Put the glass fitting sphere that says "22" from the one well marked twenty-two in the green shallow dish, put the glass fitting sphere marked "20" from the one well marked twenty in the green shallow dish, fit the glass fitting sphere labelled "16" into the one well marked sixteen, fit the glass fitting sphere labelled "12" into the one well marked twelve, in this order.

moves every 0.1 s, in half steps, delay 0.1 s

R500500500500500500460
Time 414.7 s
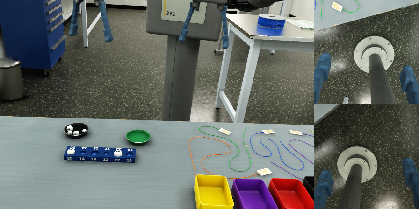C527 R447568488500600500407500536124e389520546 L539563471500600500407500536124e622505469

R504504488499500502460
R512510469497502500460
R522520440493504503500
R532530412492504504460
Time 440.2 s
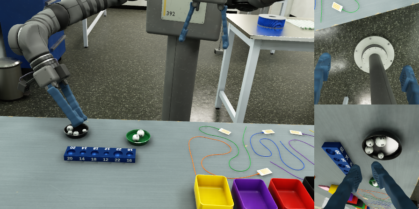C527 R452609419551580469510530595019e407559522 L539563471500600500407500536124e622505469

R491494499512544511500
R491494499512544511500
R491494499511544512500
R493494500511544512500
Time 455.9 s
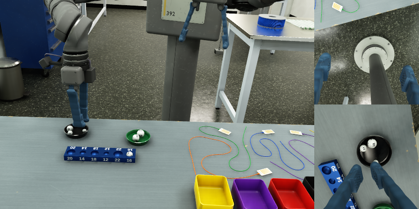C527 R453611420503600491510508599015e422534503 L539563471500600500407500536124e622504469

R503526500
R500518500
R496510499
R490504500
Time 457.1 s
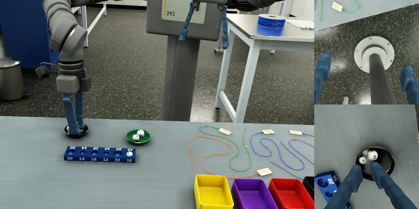C527 R449617420503600491510509599015e421537504 L539563471500600500407500536124e622505469

R500484500502500511500
R499486502503502519500
R499490504507502529500
R501488506508502537500
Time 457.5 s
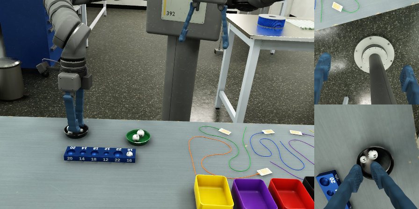C527 R449615421497600492510508599015e422535503 L539563471500600500407500536124e622505469

R501486508511502544500
R501486508511502547500
R503488509511502547500
R503488509511502547500
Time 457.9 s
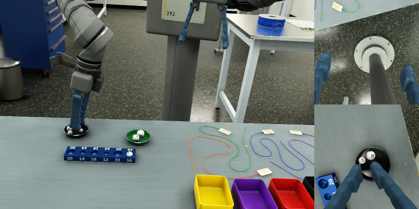C527 R449613422474597497509505599015e432530497 L539563471500600500407500536124e622504469

R502490511511502544500
R503490509509502543500
R503492509508502535500
R504496508506500526500
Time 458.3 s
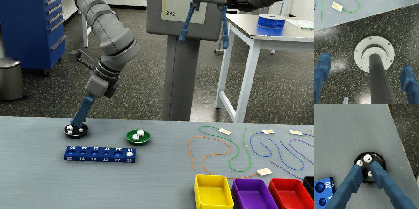C527 R449611424450587503510502599015e446527492 L539563471500600500407500536124e622504469

R502498504504500515500
R500500503501500508500
R500500500
R500500500
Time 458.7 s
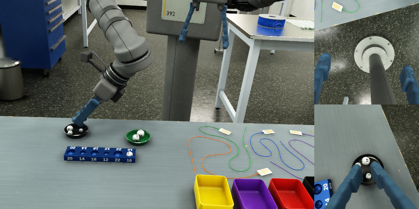C527 R450610424440580506510500600015e453527490 L539563471500600500407500536124e622504469

hold
hold
R493514500
R487526501
R487536501
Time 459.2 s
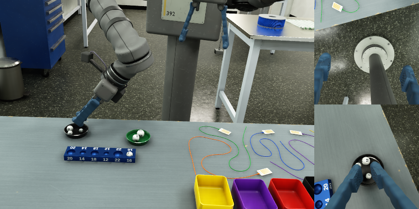C527 R449611424440580506510500600015e453528490 L539563471500600500407500536124e622504469

R494534501e497530500
R500526500
R500520500
hold
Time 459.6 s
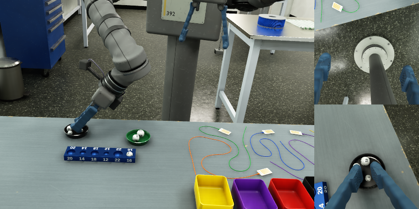C527 R448616425440580506510500599015e453532490 L539563471500600500407500536124e622505469

hold
hold
R502502501500498500493
hold
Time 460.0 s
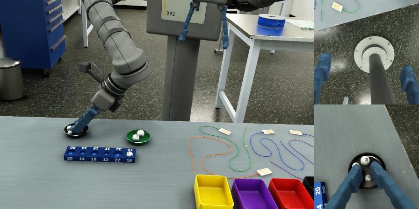C527 R448617424440580506510500600015e453533490 L539563471500600500407500536124e622504469

R500500500
hold
hold
hold
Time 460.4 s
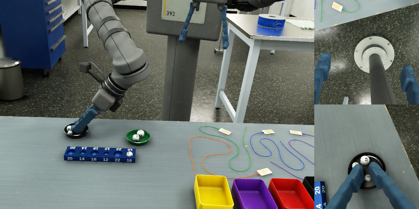C527 R448618424440580505509500600010e453533490 L539563471500600500407500536124e622504469

hold
R500500500500500500497
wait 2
R500492500
R500484500
R502470497500498500500
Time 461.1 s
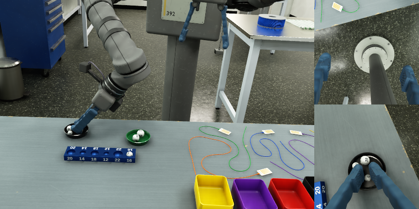C527 R448617425440580505509500600010e453533490 L539563471500600500407500536124e622504469

R506460492500492500500
R517456480500482500500
R528460466501472498500
R540466450501464498500
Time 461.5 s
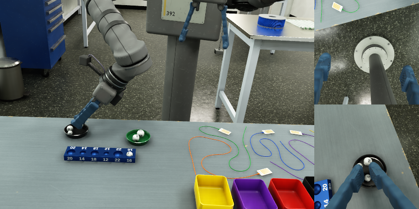C527 R449612423439580503505501600010e452529490 L539563471500600500407500536124e622505469

R548472441501460498500
R553480435501458498500
R554486433501456498500
R555492431500456497500
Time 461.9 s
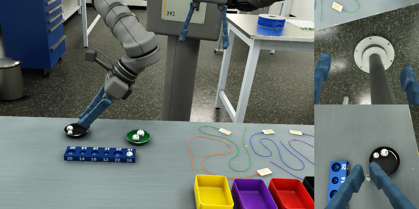C527 R456606414441580490483500599010e456526489 L539563471500600500407500536124e622504469

R555496431500456497500
R553500435500458497500
R548506441500460497500
R538510453500468497500
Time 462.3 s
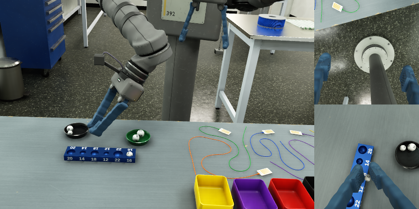C527 R466605402447581476459499591010e462528488 L539563471500600500407500536124e622504469

R528512466500476497500
R515512481
hold
hold
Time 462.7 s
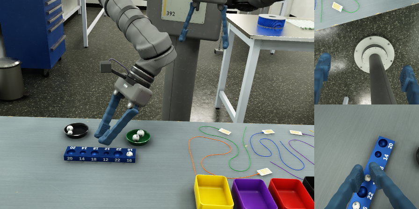C527 R471607396452582469445500583010e466531488 L539563471500600500407500536124e622504469

R501500498498498499500
hold
R500498500
hold
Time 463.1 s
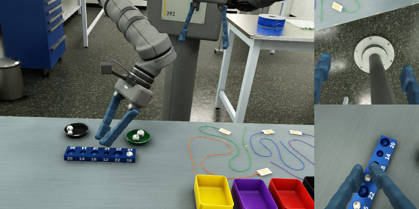C527 R471608396453582468444500583010e465531488 L539563471500600500407500536124e622504469

hold
R500500500
R500508500
R500520500
R500532500
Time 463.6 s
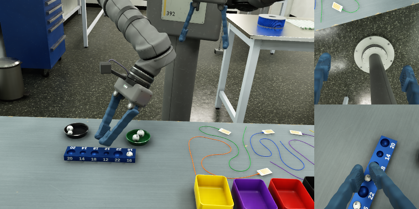C527 R471607396453582467444501583010e465531488 L539563471500600500407500536124e622505469

R500536500
R500532500
R500524500
R500514500500500500507
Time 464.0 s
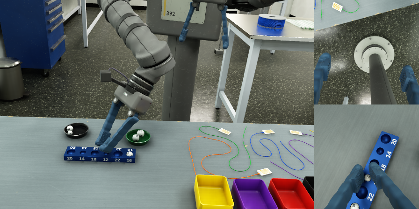C527 R471613396453582468444500583010e466535488 L539563471500600500407500536124e622504469

hold
hold
hold
hold
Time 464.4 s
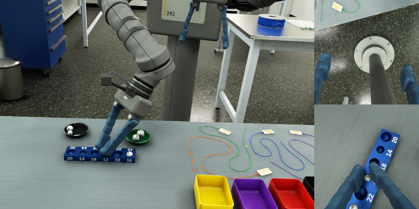C527 R471615396453582468444500583010e466536488 L539563471500600500407500536124e622504469

hold
hold
hold
R500486500
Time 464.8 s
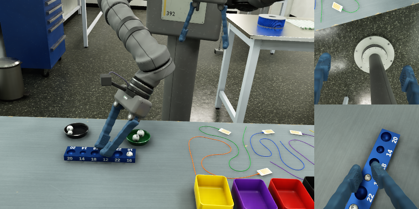C527 R471615396453582468444500583017e466536488 L539563471500600500407500536124e622504469

R499470502500500500540
R498442513500500500540
R499418529500500500540e457434506
R500402546500500500540
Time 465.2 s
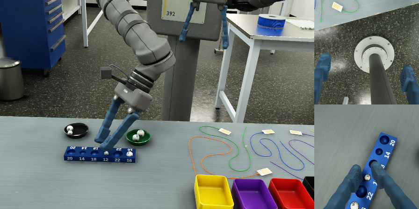C527 R471609397453582467444500583017e464532488 L539563471500600500407500536124e622505469

R500400556500500500539
R500416556
R500438546
R501464530
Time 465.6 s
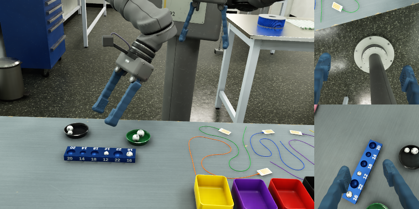C527 R471593406453582466443501582059e454518491 L539563471500600500407500536124e622505469

hold
hold
hold
hold
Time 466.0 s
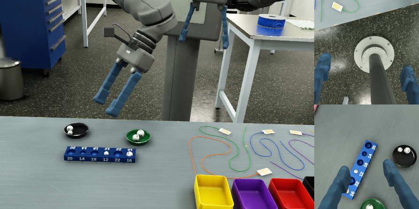C527 R471590408453582467444501583059e452513492 L539563471500600500407500536124e622505469

hold
hold
hold
hold
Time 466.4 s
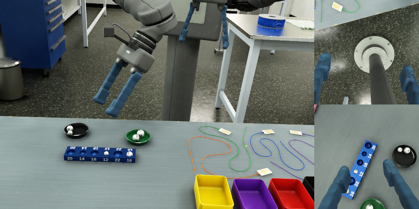C527 R471590408453582467444501583059e452513492 L539563471500600500407500536124e622504469

hold
hold
hold
hold
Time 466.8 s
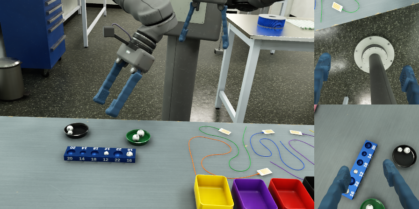C527 R471590408453582467444500583059e452513492 L539563471500600500407500536124e622504469

done
